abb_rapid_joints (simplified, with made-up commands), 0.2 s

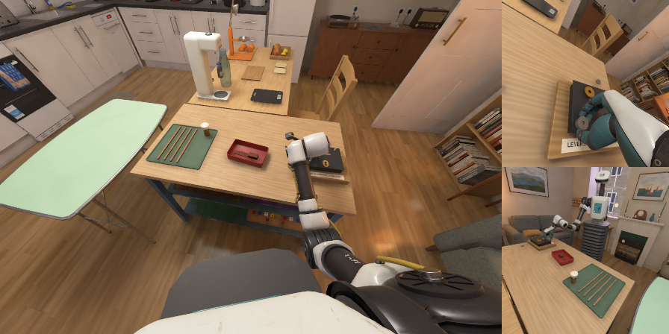R joints 22 8 93 -16 -84 39, 529 -346 837, 0 1 -100, 74 -68 -1, 18, tips 14 30 124, 24 64 125, 7 62 125, -10 41 57, -21 40 52. Torso joints 331. Base. Head -9 50. Camera 89 -15 1424, 60 -9 -79, -15 -99 0
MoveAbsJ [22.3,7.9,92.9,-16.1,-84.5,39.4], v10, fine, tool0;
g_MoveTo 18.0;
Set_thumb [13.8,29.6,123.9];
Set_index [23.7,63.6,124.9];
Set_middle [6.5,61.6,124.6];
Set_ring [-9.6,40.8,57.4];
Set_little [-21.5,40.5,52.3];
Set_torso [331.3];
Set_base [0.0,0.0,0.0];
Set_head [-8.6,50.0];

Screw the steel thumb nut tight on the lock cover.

MoveAbsJ [30.5,2.1,78.6,-34.1,-94.9,69.2], v400, fine, tool0;
g_MoveTo 2.9;
Set_thumb [16.9,43.2,120.0];
Set_index [22.8,58.1,123.2];
Set_middle [5.9,55.9,122.2];
Set_ring [-9.7,41.3,56.9];
Set_little [-21.3,40.9,52.0];
